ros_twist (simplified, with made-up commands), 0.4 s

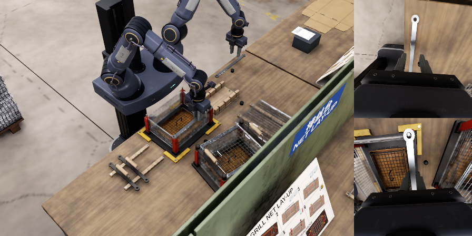R 468 -68 137, 0 -1 -100, 100 1 0, 16. L 266 466 76, 0 0 -100, 100 0 0, 36. Base. Camera 1244 -926 1430, -48 46 -75, 71 70 -4

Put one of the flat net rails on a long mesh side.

right_twist: {linear: {x: -0.001, y: -0.001, z: -0.005}, angular: {x: 0.00, y: 0.00, z: 0.00}}
right_gripper: {position: 0.000}
left_twist: {linear: {x: -0.005, y: 0.000, z: -0.065}, angular: {x: 0.00, y: 0.00, z: 0.00}}
left_gripper: {position: 0.036}
cmd_vel: {linear: {x: 0.000, y: 0.000}, angular: {z: 0.000}}
